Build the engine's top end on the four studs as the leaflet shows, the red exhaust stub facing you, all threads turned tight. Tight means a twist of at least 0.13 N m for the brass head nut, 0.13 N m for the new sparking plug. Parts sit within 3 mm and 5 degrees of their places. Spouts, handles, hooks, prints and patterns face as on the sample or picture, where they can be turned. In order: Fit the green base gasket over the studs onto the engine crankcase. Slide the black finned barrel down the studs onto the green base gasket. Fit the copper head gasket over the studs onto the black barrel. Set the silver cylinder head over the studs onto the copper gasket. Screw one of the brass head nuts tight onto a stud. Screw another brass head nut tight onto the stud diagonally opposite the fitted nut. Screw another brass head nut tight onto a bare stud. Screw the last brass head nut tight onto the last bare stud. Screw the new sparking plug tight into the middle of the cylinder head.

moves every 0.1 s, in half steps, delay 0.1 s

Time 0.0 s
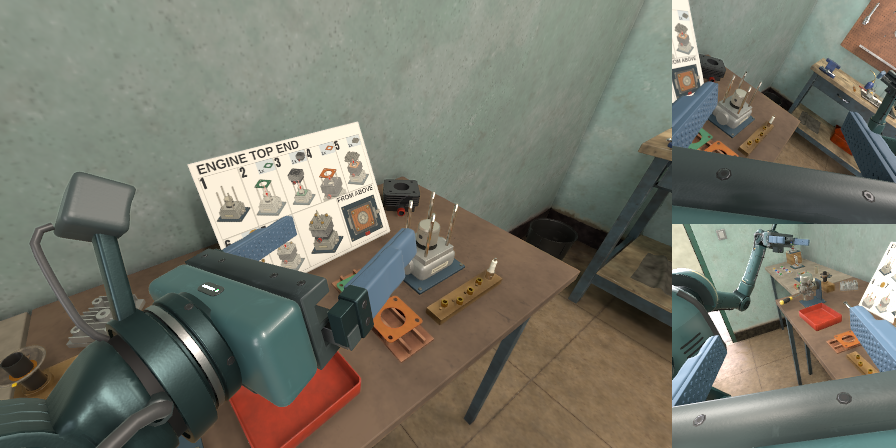C535 R644532332404507472472494596110e701600324 L500534302557507582580474446110e494590221

hold
B504500501
B514500504
B527499508
B540498511
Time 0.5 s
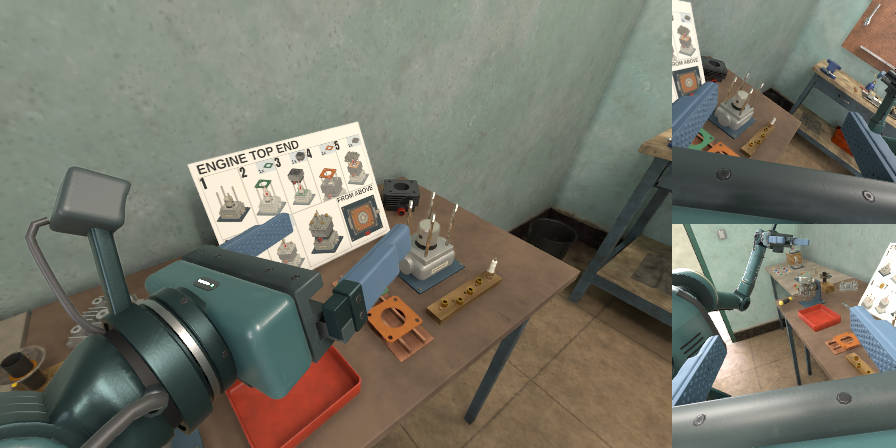C535 R642531335404507471471493595110e700600327 L499533304557507582581474447110e493590222

B551498514
B559499517
B564499518
B565499518
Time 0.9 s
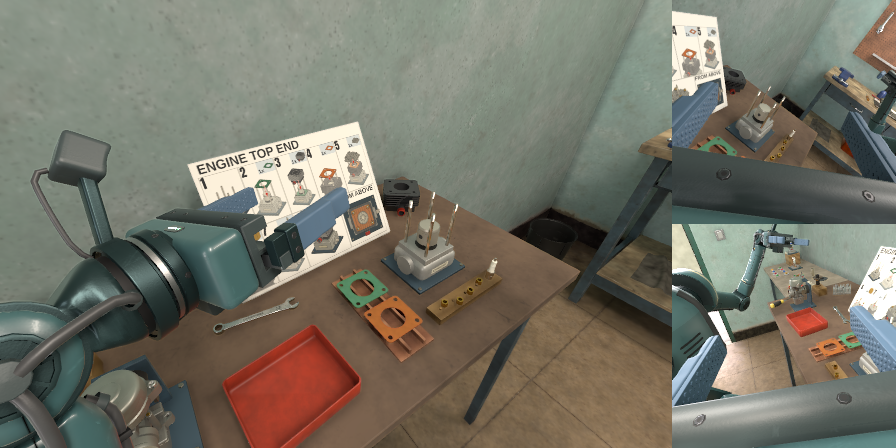C535 R626532359406507467466494594110e684600355 L484534321552507585583474451110e483590240

B563498517
B557498516
B549499514
B538499511
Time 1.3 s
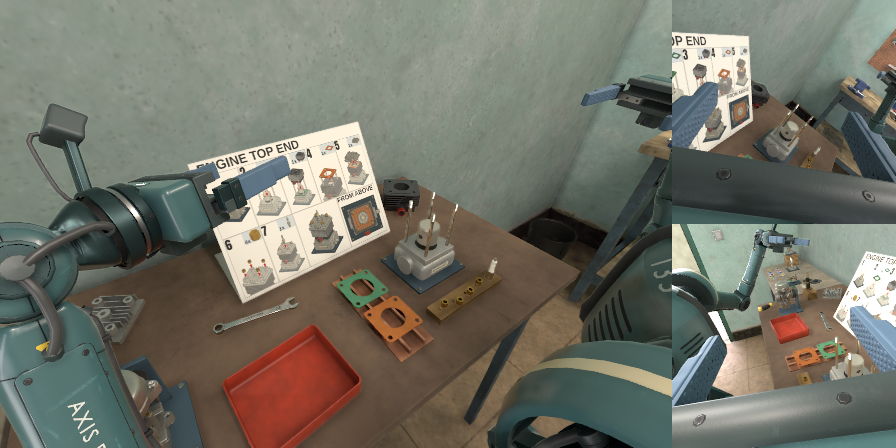C535 R611532380408507462462494592110e671600375 L471534336549507587585474454110e474590252

B526499508
B512500504
hold
hold
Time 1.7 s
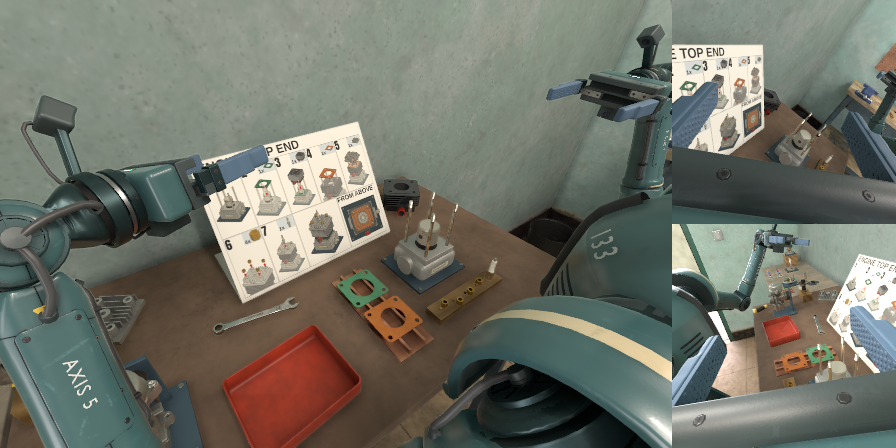C535 R604532388408507461460494592110e662600387 L465534342547507588586474456110e469590260

hold
hold
hold
hold
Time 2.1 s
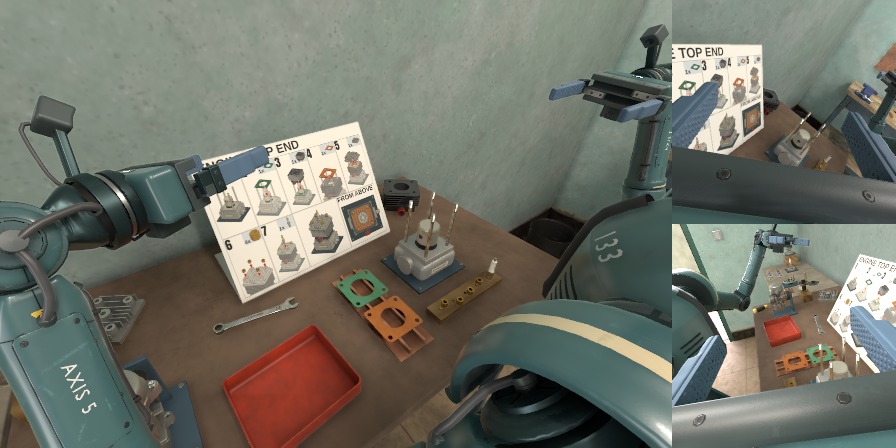C535 R604532387408507461460494592110e663600387 L465534341547507588586474456110e469590259

R500490500500502500500
R500478502500504498500
R496458501501508494500
R487446501502512490491
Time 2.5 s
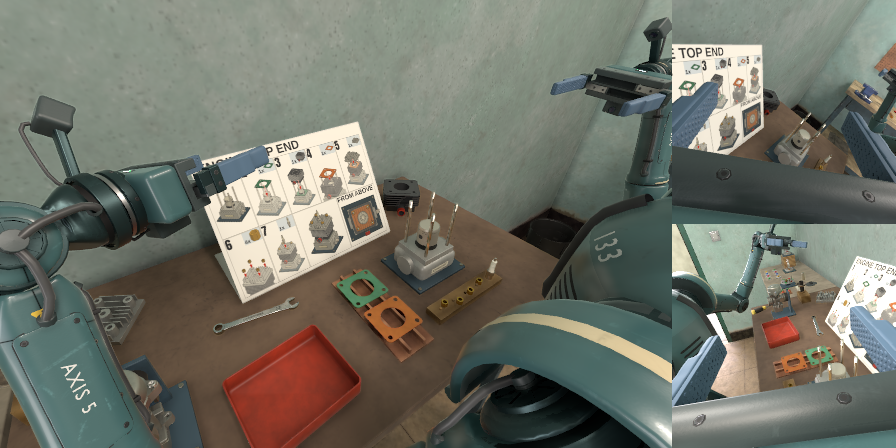C535 R604529388408508463462494592110e663598388 L465534341547507588586474456110e469590259

R460450494506516483500
R433468489507522473500
R417508485509526463500
R415548484509526457500e524412512
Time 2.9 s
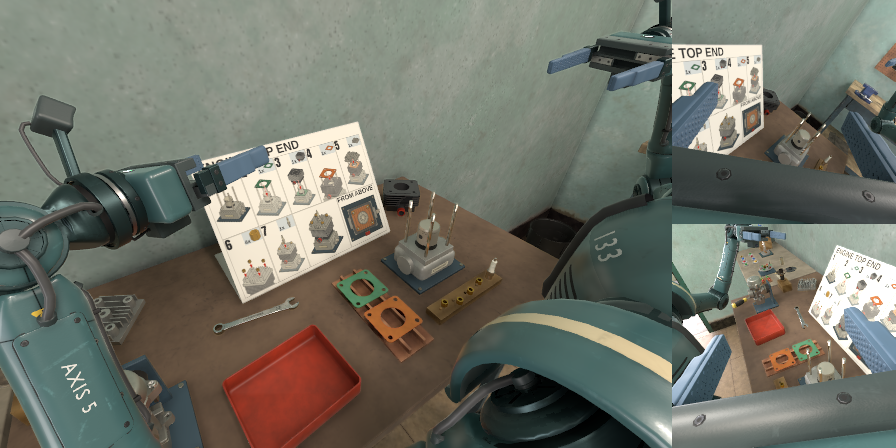C535 R594520386406524476474495596101e671580394 L465534341547507588586474456110e469590259

R423566484506526452500e487426526
R431566486505526448500e450430543
R433566487504526443500
R432568484501528440500
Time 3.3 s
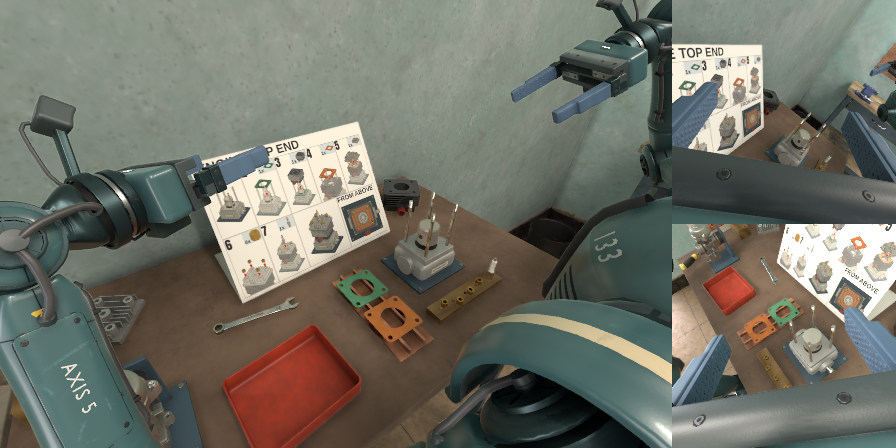C535 R577535383421561497493497600101e665559402 L466534341547507588586474456110e469590259

R432568484498532442500
R430566482496532443500e380426527
R427566479494534453500e396430512
R423566478494536466500e406444503
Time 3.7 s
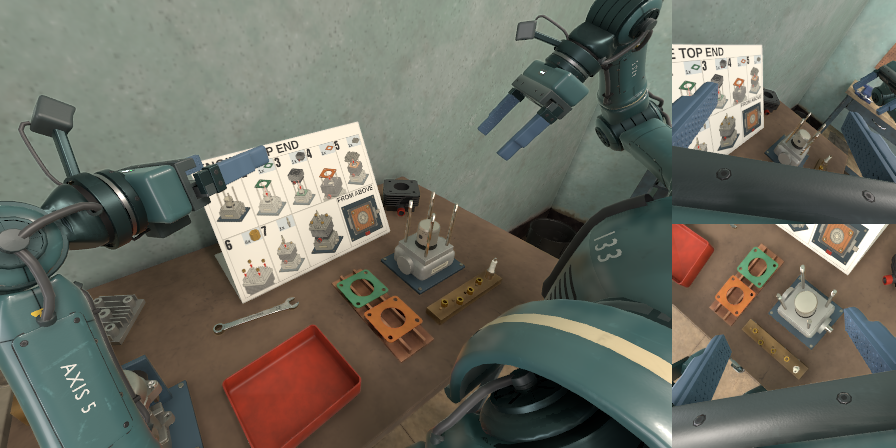C535 R562548379451587509516498599101e640544408 L465534341547507588586474456110e469590259

R421566480496536483500e421454494
R416564480499536498500
R414562482503536511500
R411560483507534520500
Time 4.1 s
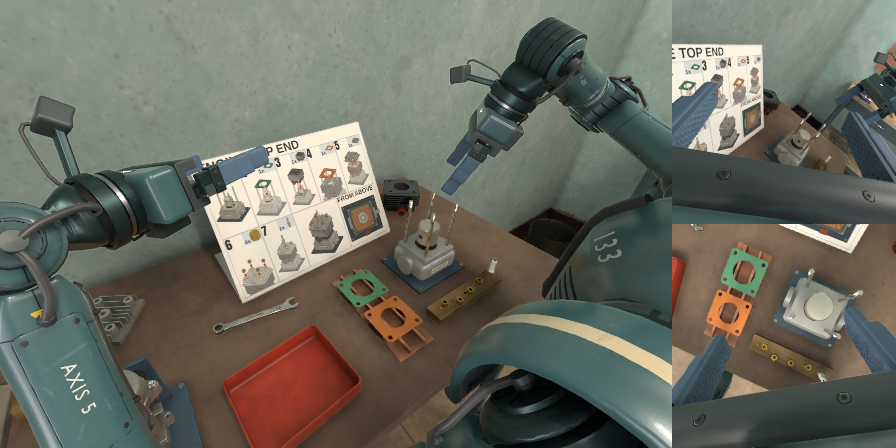C535 R545562376460589521541497591101e623538407 L465534341547507588586474456110e469590259

R411558483514532526500
R409558483517532529500
R411562483517532529500
R417566485518530527500
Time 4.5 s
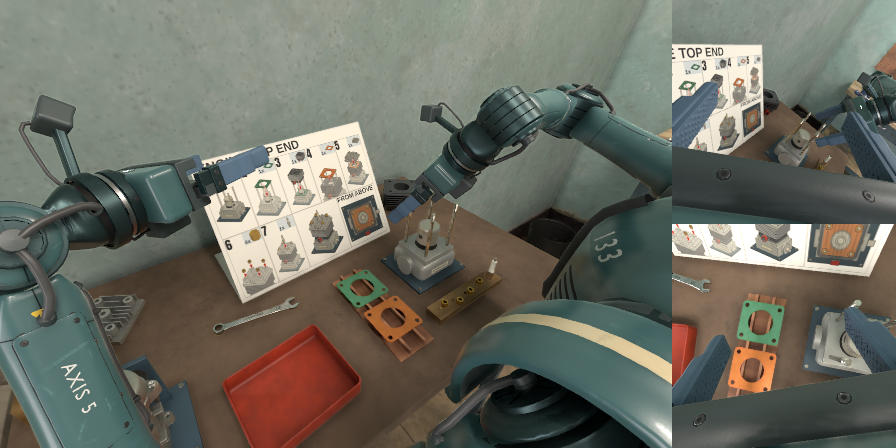C535 R526574373452577541562498578101e605541403 L465534341547507588586474456110e469590259

R429574486515528520500
R439584486513526516500
R453592490506524510500
R467598492501522504500
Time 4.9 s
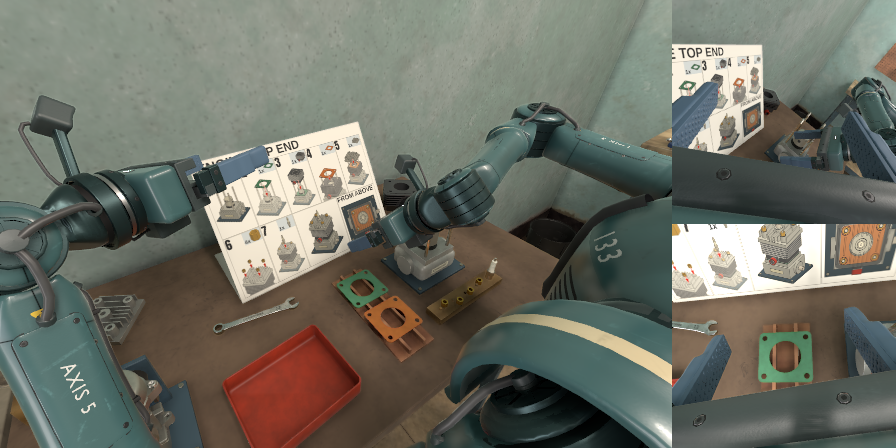C535 R513590370453567558577499564101e589549395 L465534341547507588586474456110e469590259

R483594494498520501500
R493582496496514499500
R499560498496508499500
R500538498
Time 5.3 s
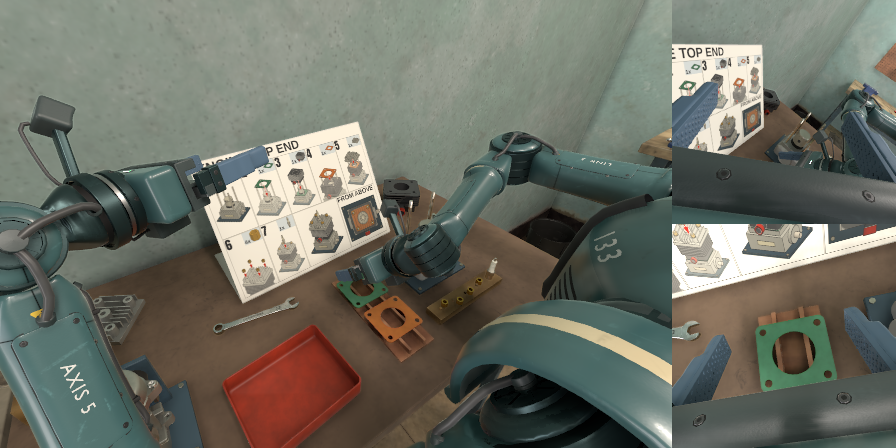C535 R510607370460568561583500555101e583560391 L465534341547507588586474456110e469590259

R500520498
R500508500500500500500
hold
hold
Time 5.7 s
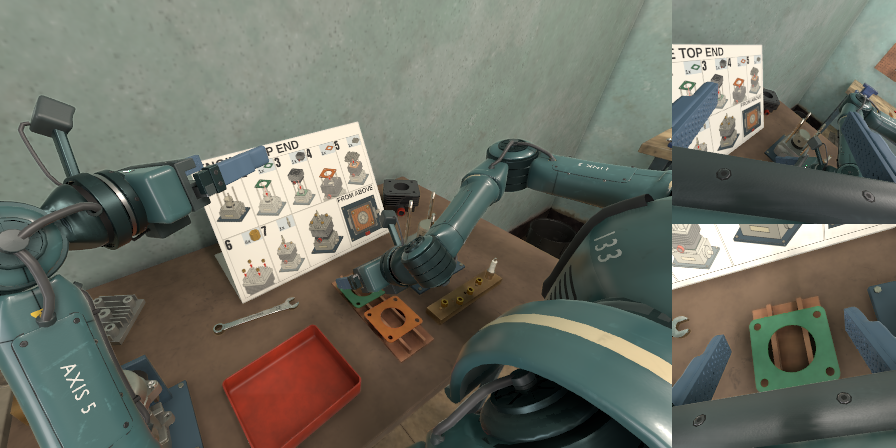C535 R510610370460568561584500555101e583561390 L465534341547507588586474456110e469590259

R500506500
R500516500
R500530500
R500538500502498500500e497514495
R500536500e497512495
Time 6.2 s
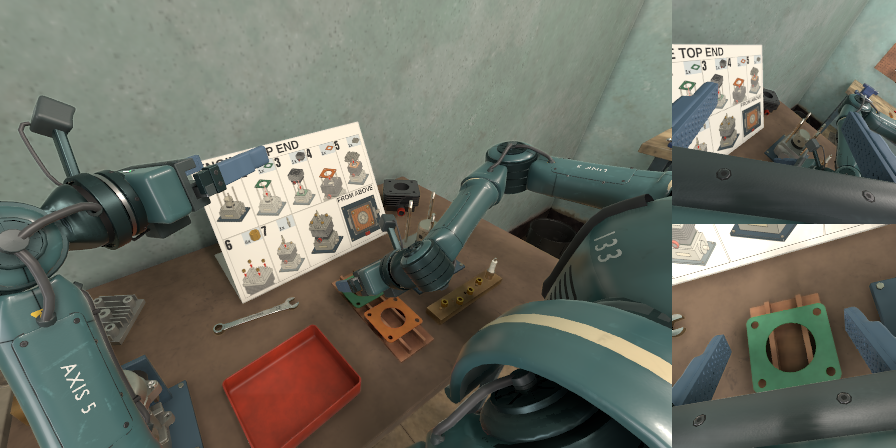C535 R510614370460568561584500555101e583564390 L465534341547507588586474456110e469590259

R500530500e500514498
R500526500e500514498
R500520500e499508498
R500510500
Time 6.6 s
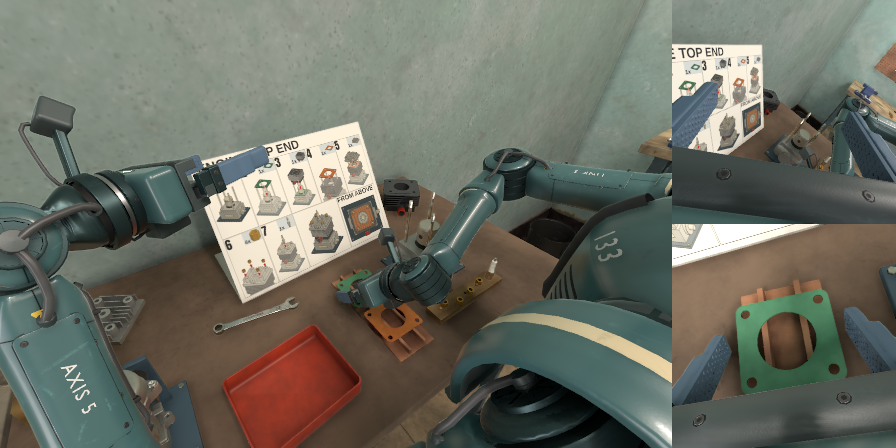C535 R510620370459567561583500555101e583566389 L465534341547507588586474456110e469590259

hold
hold
R500500500500500500485
hold
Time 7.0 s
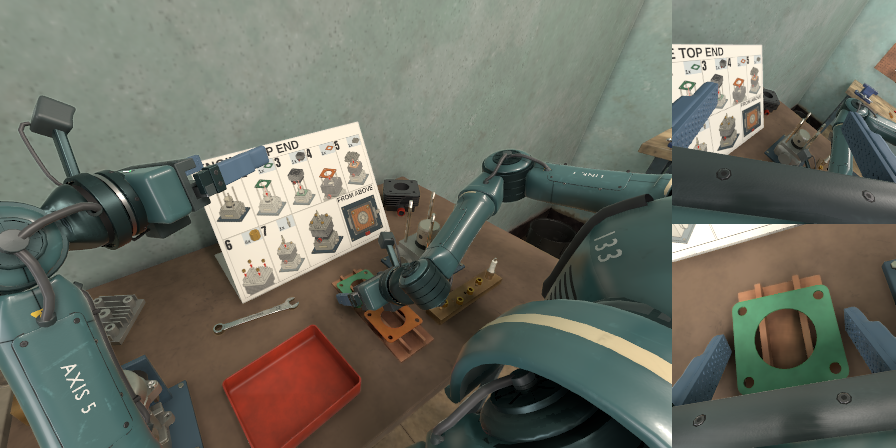C535 R510621370459567562583500555100e583566389 L465534341547507588586474456110e469590259

hold
hold
hold
hold
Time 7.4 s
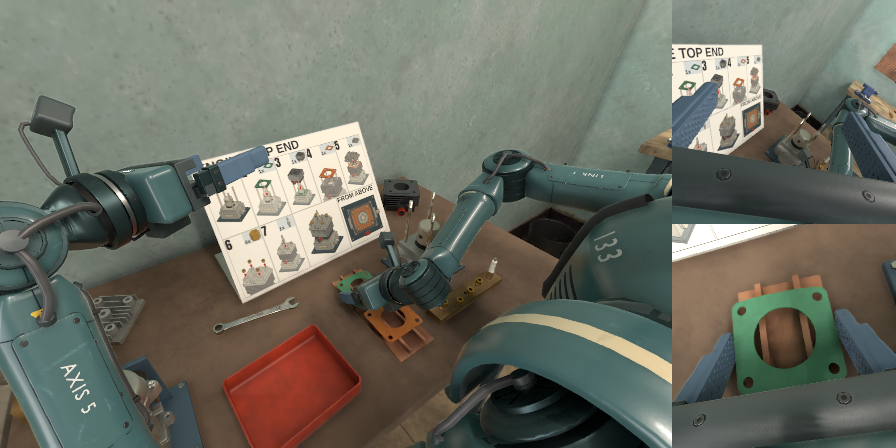C535 R510621370459567562583500555086e582566389 L465534341547507588586474456110e469590259

R500498500
R500494500
R500488500
R500480500
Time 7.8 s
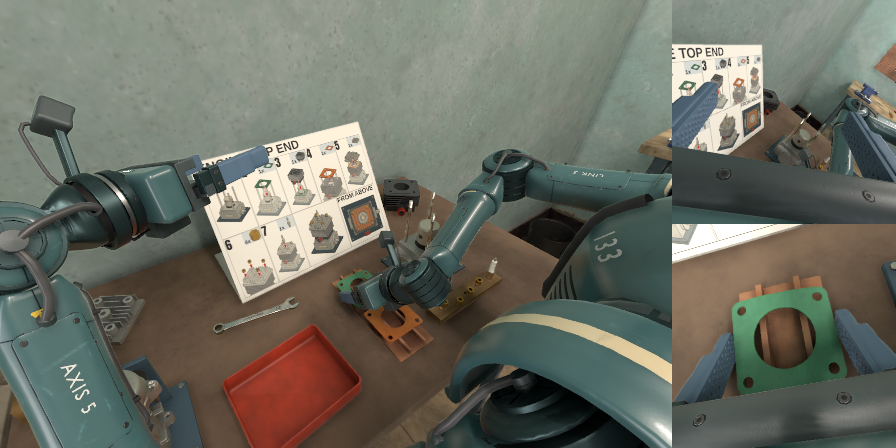C535 R510620370459567562583500556086e583565389 L465534341547507588586474456110e469590259

R500472500
R500476500
R500484502
R500492502
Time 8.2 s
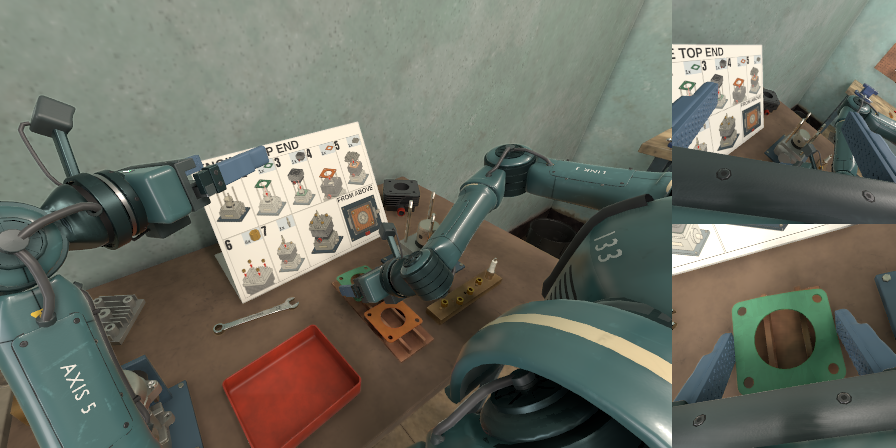C535 R510616370459567562583500555086e583563390 L465534341547507588586474456110e469590259

R500496500
hold
hold
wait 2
R500492500
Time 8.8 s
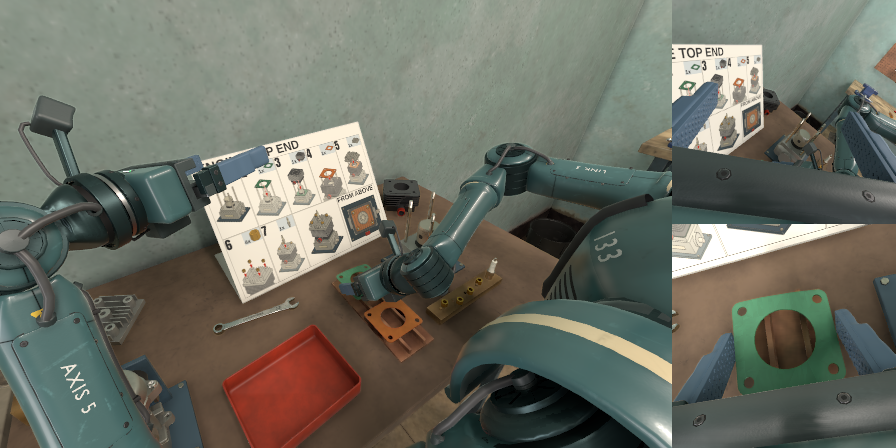C535 R510615370459567562583500555086e583563390 L465534341547507588586474456110e469590259

R500478500
R500458500
R500440500500500498500
R500422502e498450501
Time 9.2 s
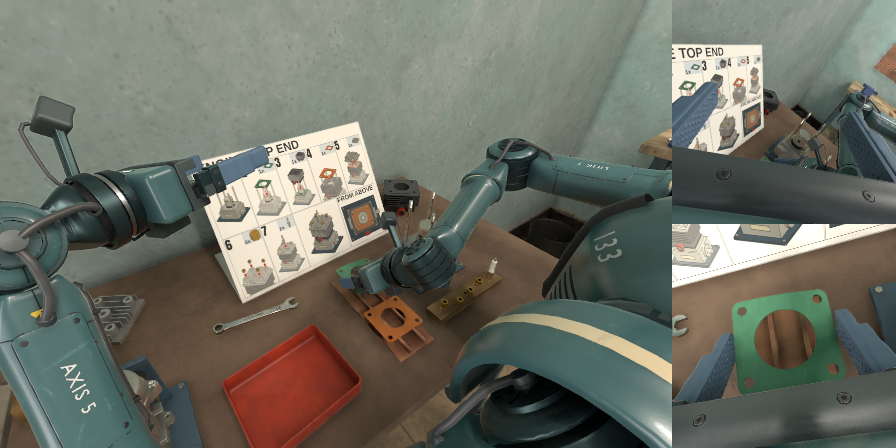C535 R510609370459567562583500556086e583561390 L465534341547507588586474456110e469590259

R501414502503502497500e497426497
R507412504503502497500e502426499
R513414505501500496500e512440503
R527420515501500496500e526442511
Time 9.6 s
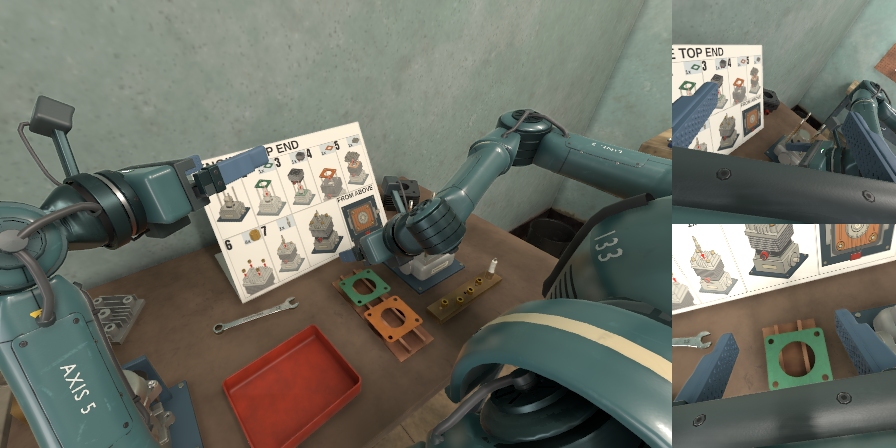C535 R512589370461567563583497555086e584545391 L465534341547507588586474456110e469590259

R539428526503500497500e540432514
R556444533503500497500e554442522
R569462538501502496500
R575480544501502496500
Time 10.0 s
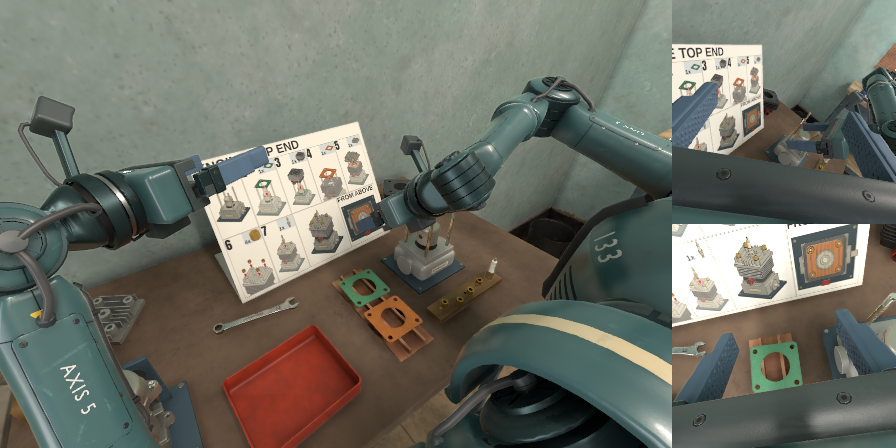C535 R523577377463567564583494555086e595534396 L465534341547507588586474456110e469590259

R577490547503500495500
R577498545
R575500544503502497500
R570502541501502496500
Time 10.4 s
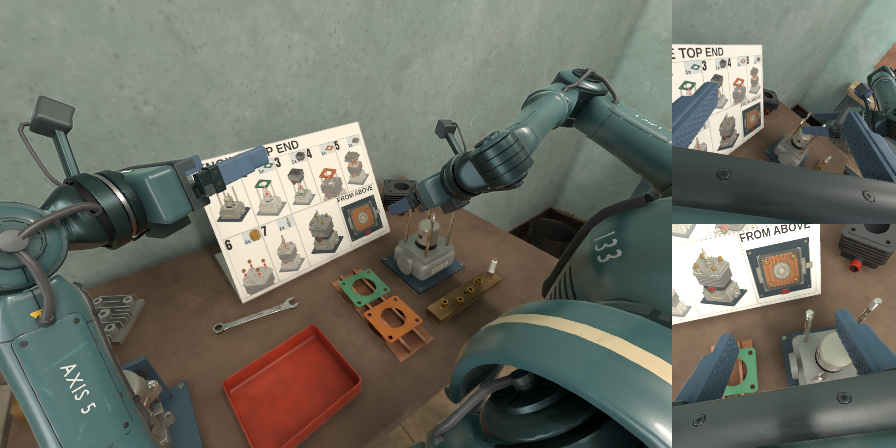C535 R539575386465567565583491555086e612534403 L465534341547507588586474456110e469590259

R561502534
R542506523500500498500
R520512511e524500504
R505510503
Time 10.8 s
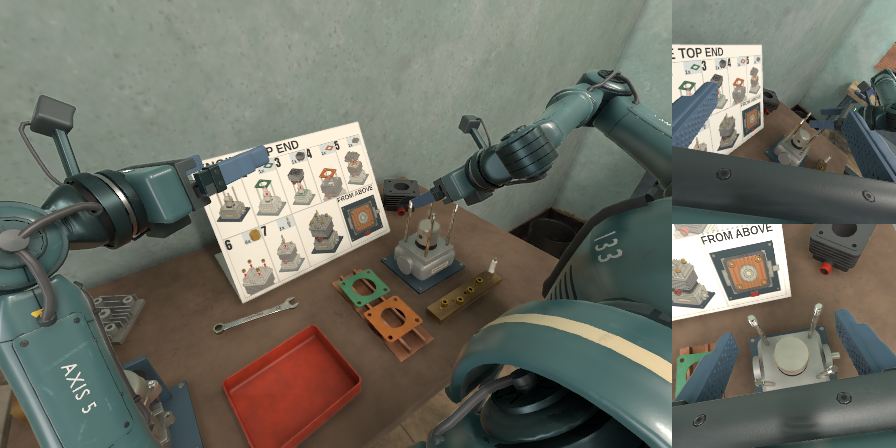C535 R548577391466567566583490554086e623535406 L466534341547507588586474456110e469590259

hold
hold
R498490500500500500524
R494480499
R480472489500500502500
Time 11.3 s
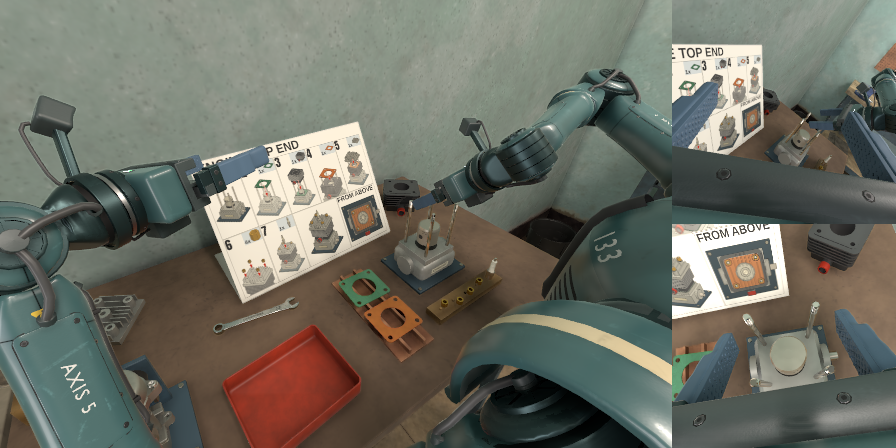C535 R548576391466567566583489554091e623534405 L465534341547507588586474456110e469590259

R462472478
R437482465498502501500e429480480
R419498454497502503497e410468464
R410508448499502506500e404474457
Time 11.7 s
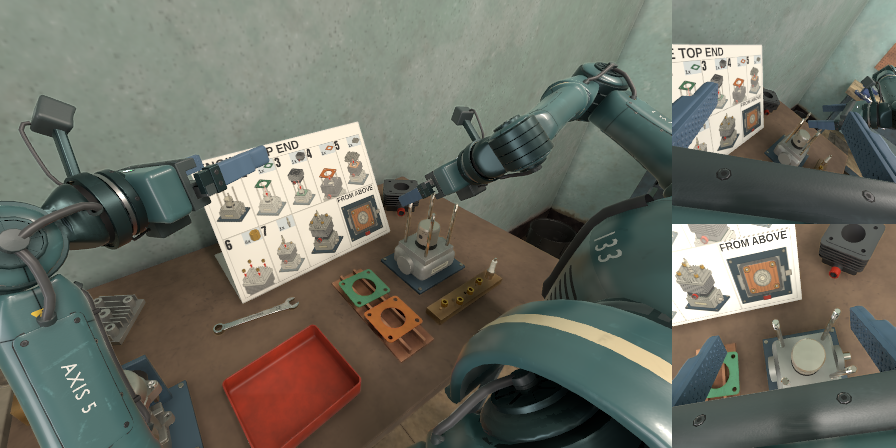C535 R541571387466568565584491554110e614531403 L466534341547507588586474456110e469590259

R410514448499502506500e406492455
R414528449497502505500
R421546455497500505497
R437568463497500505500
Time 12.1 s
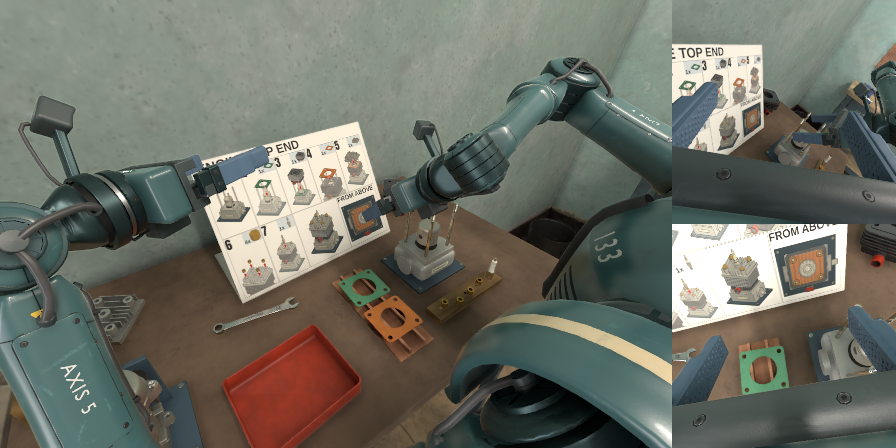C535 R522575376465568565585494552107e594529394 L465534341547507588586474456110e469590259

R455586474497500505500
R475598485499500506500
R489600493499500506497
R499590498
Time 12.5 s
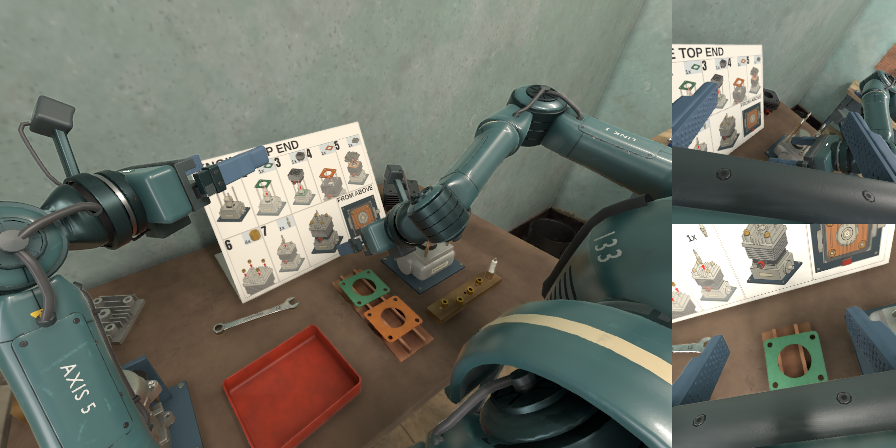C535 R512594370462567564585499552101e582542388 L465534341547507588586474456110e469590259

R500572498498500501500
R500550498
R500530500
R502514500
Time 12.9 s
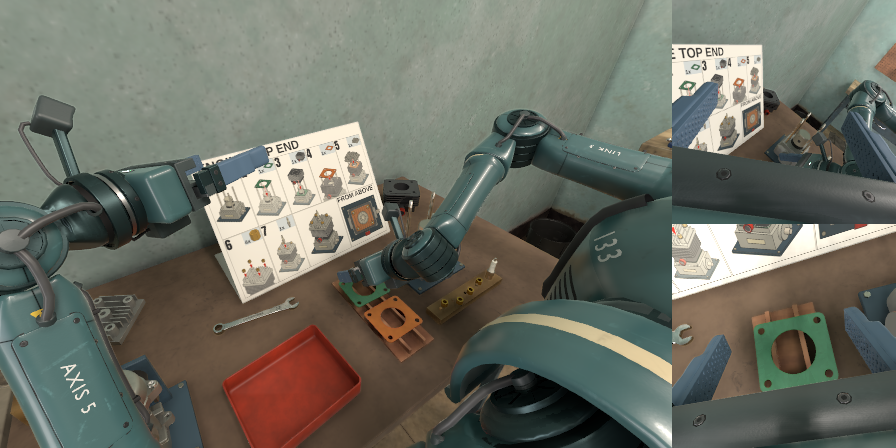C535 R511608370461568563585500552101e581548388 L465534341547507588586474456110e469590259

hold
hold
hold
R500508502500500500497
R500518502500500500493e497502497
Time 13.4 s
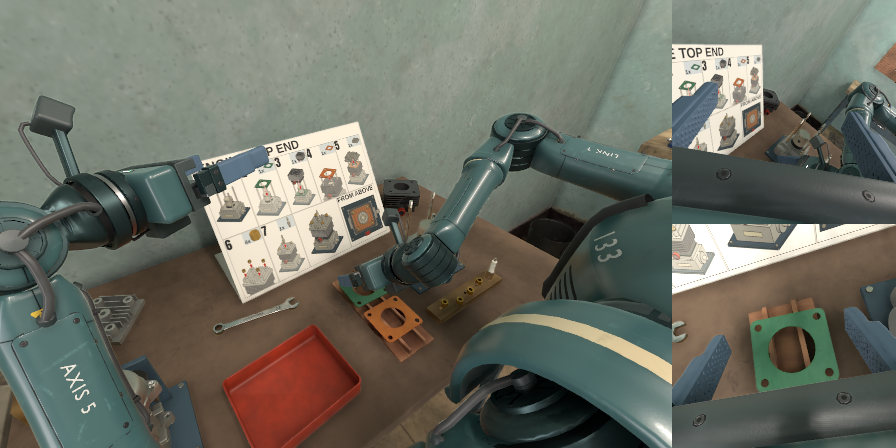C535 R512609370461568563585500552101e581549388 L465534341547507588586474456110e469590259

R500532500
R500540500
R500540500
R500534500
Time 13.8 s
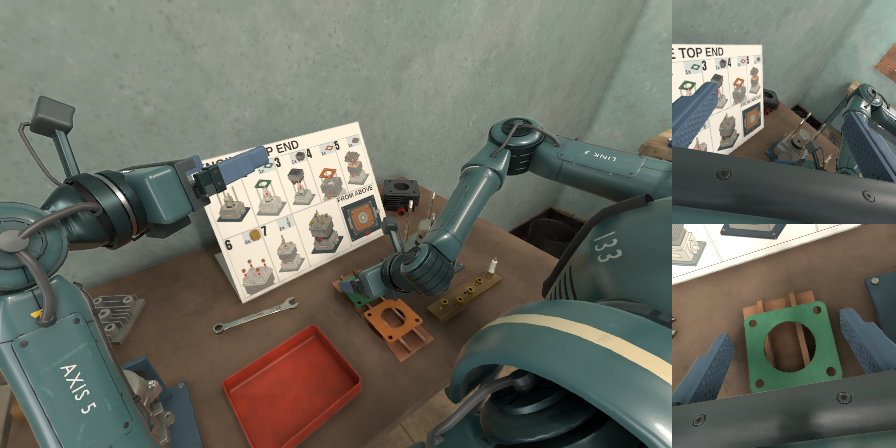C535 R512616371462568563585500552094e580552388 L465534341547507588586474456110e469590259

R500526500
R500520500
R500512500
hold
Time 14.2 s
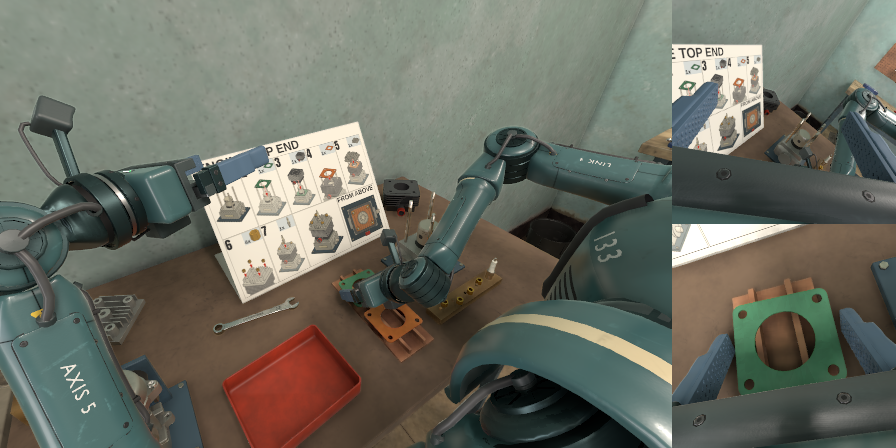C535 R511621371461568563585500552094e579555387 L465534341547507588586474456110e469590259

hold
hold
R500498500500502500492
hold
hold
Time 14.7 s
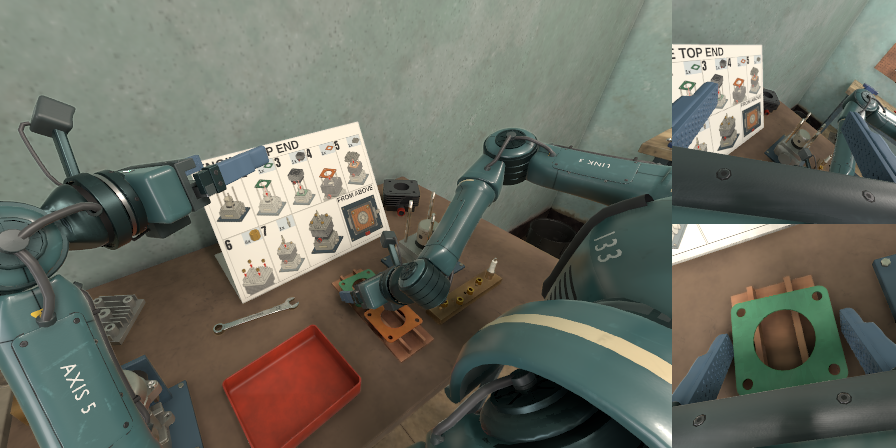C535 R511621371462568563586500551087e579555387 L465534341547507588586474456110e469590259

hold
R500498500
R500492500
R500484500
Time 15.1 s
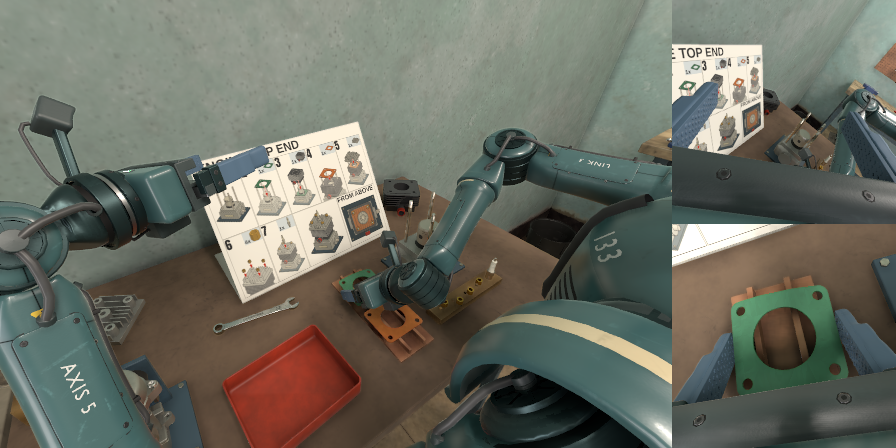C535 R511621371462568563586500551086e579555387 L465534341547507588586474456110e469590259

R500474500
R500474500
R500480500
R500488500
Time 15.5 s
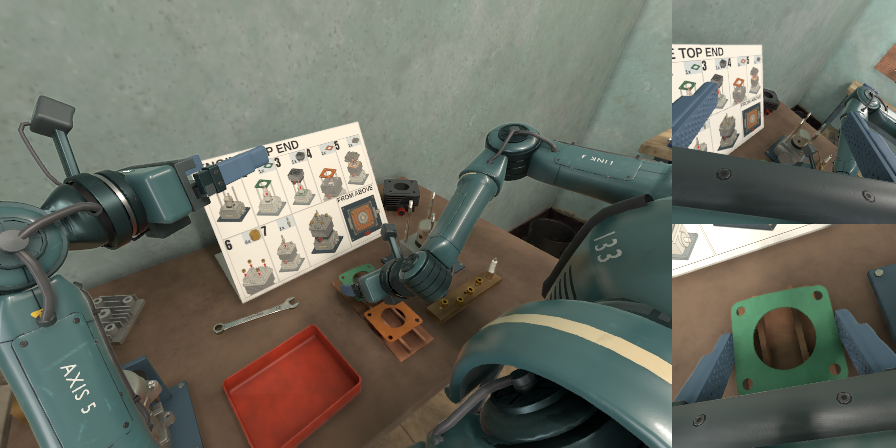C535 R512616370462568563586500551086e580552388 L465534341547507588586474456110e469590259

hold
hold
hold
R500488500
R500474500
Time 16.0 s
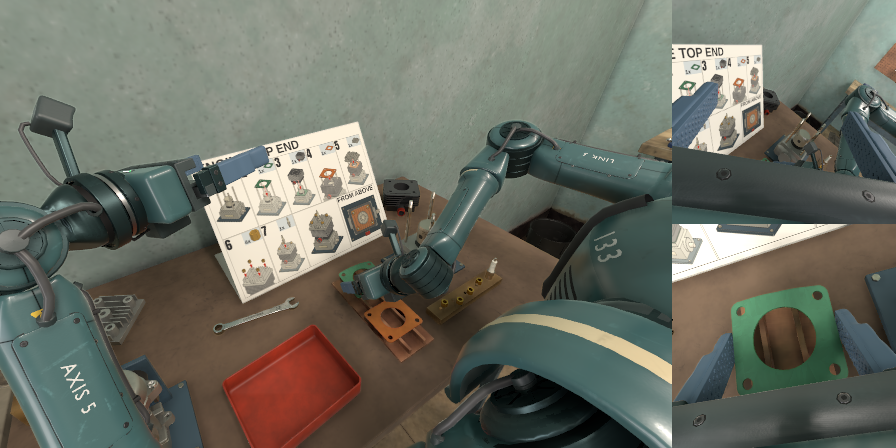C535 R512615370462568563586500551086e580552388 L465534341547507588586474456110e469590259

R500452500500498500500
R500434500
R500418502e512448503
R500410502
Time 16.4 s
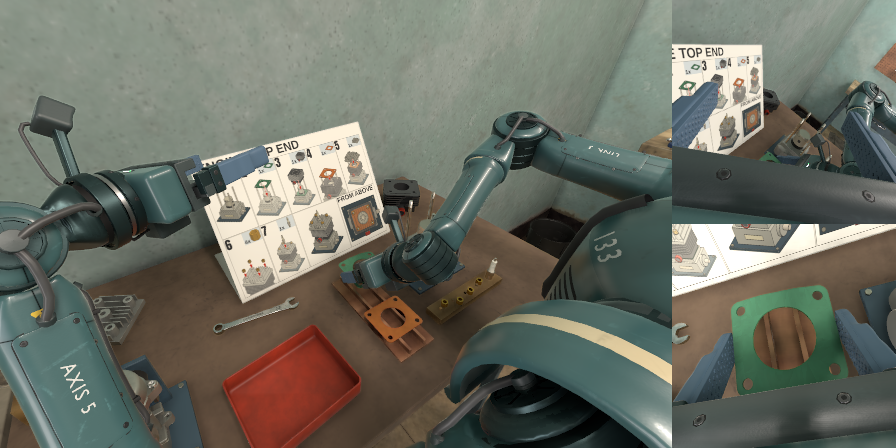C535 R512604371461568563585500552086e582544389 L465534341547507588586474456110e469590259

R507406504500498498500
R516408510
R532416521
R546428528502498499500
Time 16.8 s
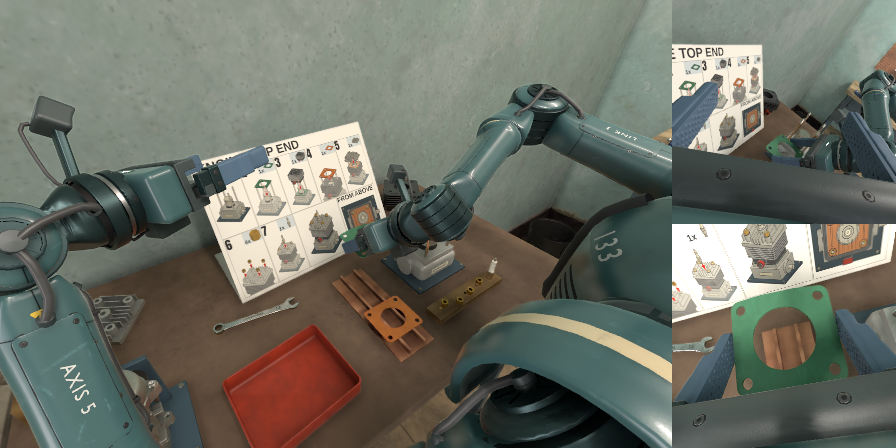C535 R514584372461568562585500553086e588534391 L465534341547507588586474456110e469590259

R561444536
R570460541
R577476547500500498500
R579484547500498498500
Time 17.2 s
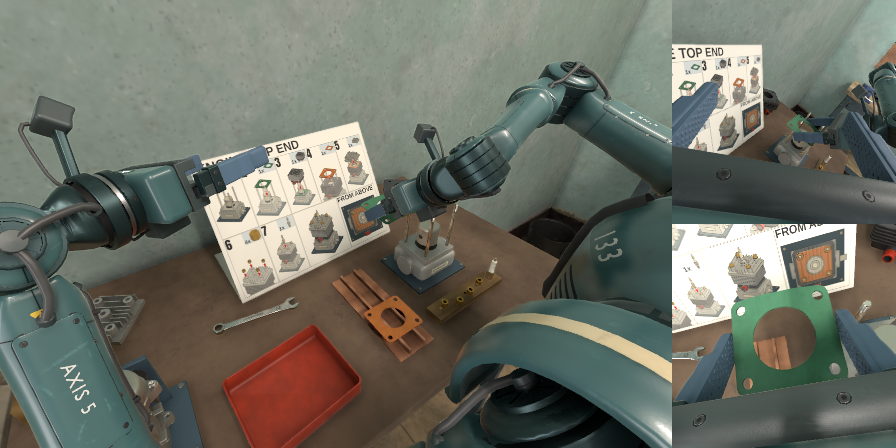C535 R527573380461567563584499554086e604529399 L465534341547507588586474456110e469590259

R581490548e598494529
R579496545
R563514537500500498500
R545530526
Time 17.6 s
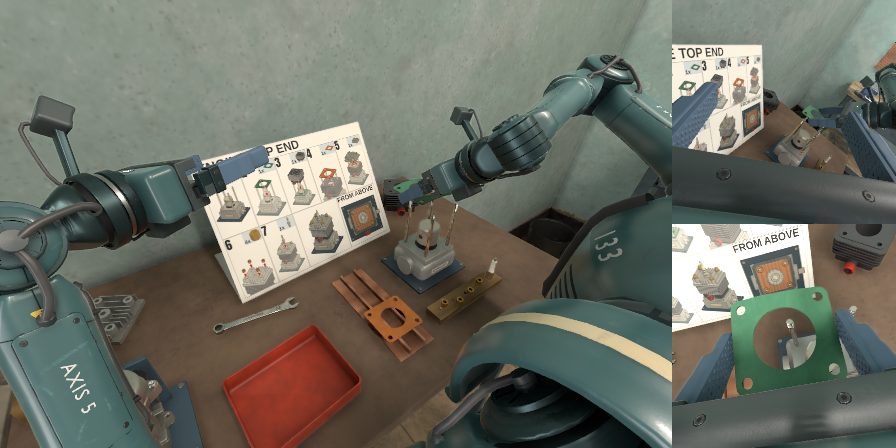C535 R544572389461567563584498555086e623530404 L466534341547507588586474456110e469590259

R523534514
R509528504
R500516500
hold
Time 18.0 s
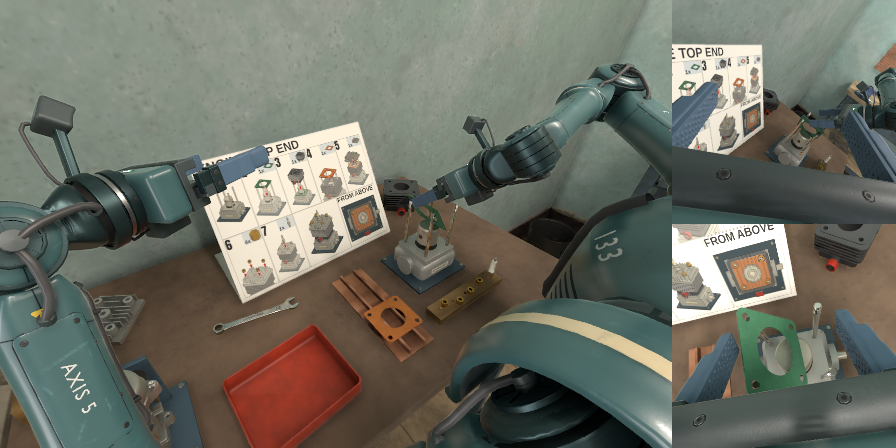C535 R548578392461567563584497555086e627533406 L465534341547507588586474456110e469590259

R500500500
hold
hold
hold
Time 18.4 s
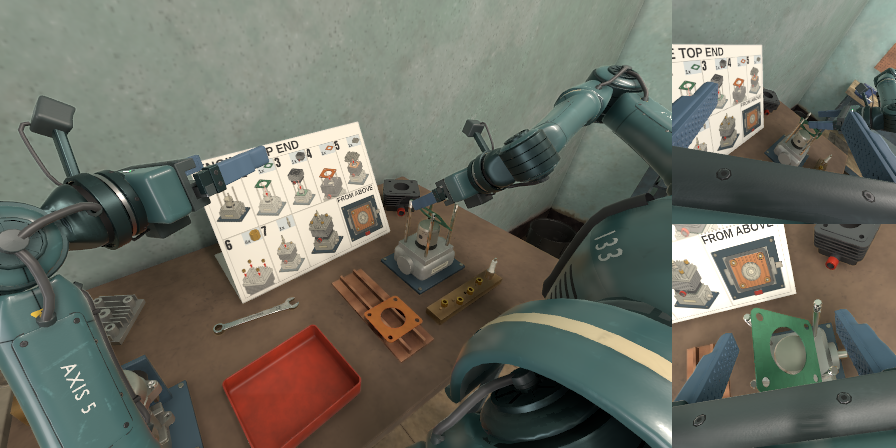C535 R548578392461568563584497555086e626533406 L465534341547507588586474456110e469590259

R495496505501494502507
R487494509505488503500
R486490515508478508500
R485486519511466513500
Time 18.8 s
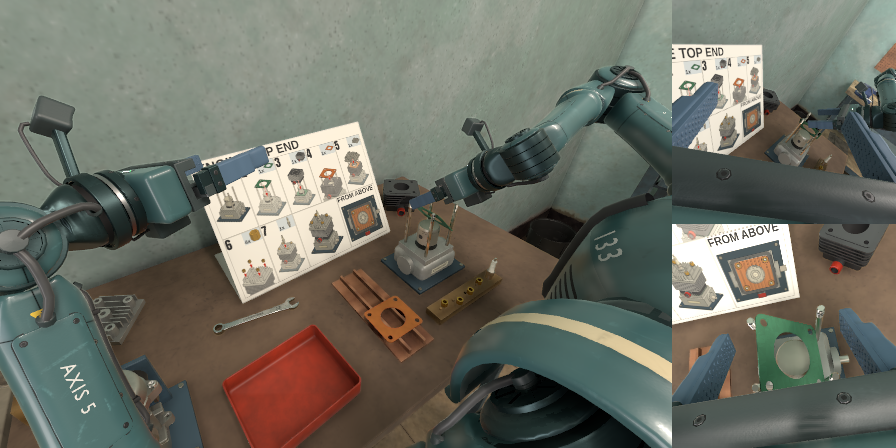C535 R547578393458566562581497558093e628533406 L465534341547507588586474456110e469590259

R489482520516454519500e595524502
R493478519517448523500e619534496
R498476516516444527500e632546484
R503478511513440530500e632546468
